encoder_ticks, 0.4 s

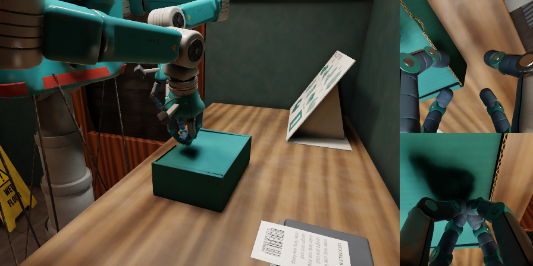R joints 72 27 -76 90 82 -71 -60, 421 -7 100, -6 23 -97, -70 68 21, 3, tips 0 -9 122, 6 0 123, 0 8 123, -5 0 124. L joints 83 37 -86 120 75 -77 116, 348 77 140, 10 -3 -99, -96 -27 -8, 50, tips 0 33 122, 31 0 122, 0 -31 122, -31 0 122. Torso joints 479. Base. Camera 676 -546 340, -36 87 -35, 92 38 1
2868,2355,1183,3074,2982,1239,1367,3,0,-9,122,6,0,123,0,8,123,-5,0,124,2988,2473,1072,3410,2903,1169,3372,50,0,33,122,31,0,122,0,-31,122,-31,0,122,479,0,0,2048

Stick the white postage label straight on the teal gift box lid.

2937,2402,1139,3156,2885,1197,1309,8,0,-12,123,12,0,123,0,12,123,-12,0,123,3009,2519,1077,3380,3012,1177,3170,43,0,30,123,29,0,123,0,-29,122,-29,0,123,479,0,0,2048
